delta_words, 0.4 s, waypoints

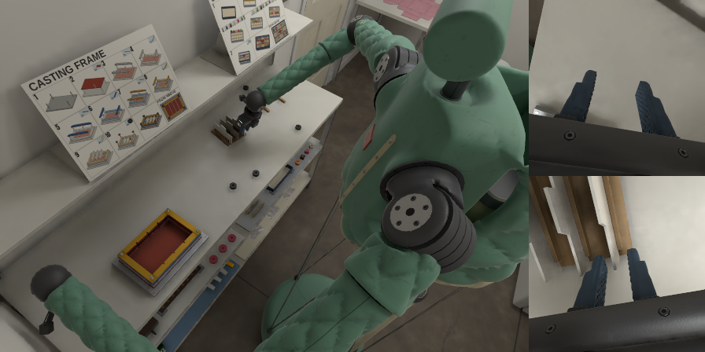R 41 1160 1198, -17 97 17, 70 0 72, 24. L -409 1091 332, 1 100 0, -94 1 34, 46. Base. Camera 2027, 9 78 62, 99 -12 0

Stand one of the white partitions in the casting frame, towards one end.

R left 33 down 3 away 32 tipaway 0 L right 0 tipaway 0 B500500500
